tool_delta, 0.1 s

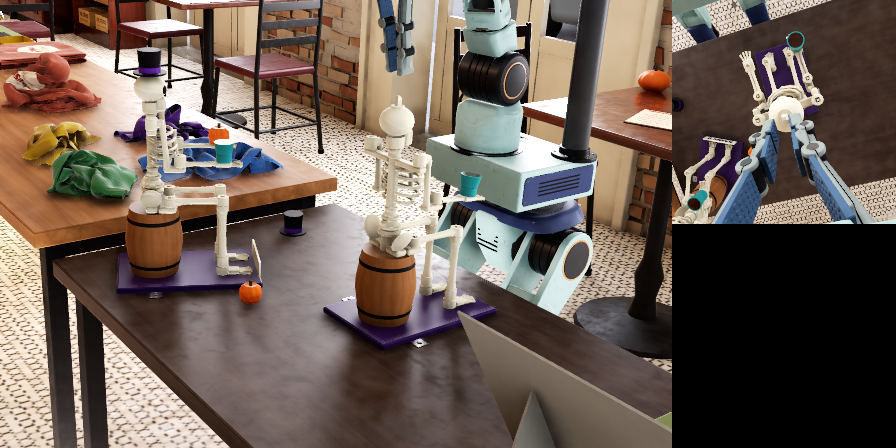R 111 280 1466, 14 98 12, 58 2 -82, 16. Base. Camera 741, 2 36 93, 100 -4 0

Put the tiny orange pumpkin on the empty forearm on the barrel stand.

R500500500500500500500 B490497500
